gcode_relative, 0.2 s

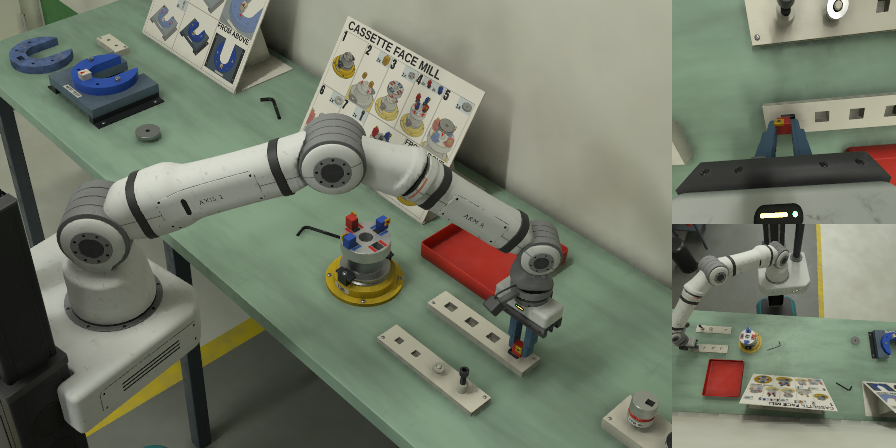R 485 -561 41, 0 -1 -100, 17 98 -1, 19. Camera -615 -1025 1255, 60 48 -64, 63 -78 1

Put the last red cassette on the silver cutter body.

G91 G1 X-0.1 Y0.8 Z6.0 A-0.1 B0.1 C0.0 S0.0
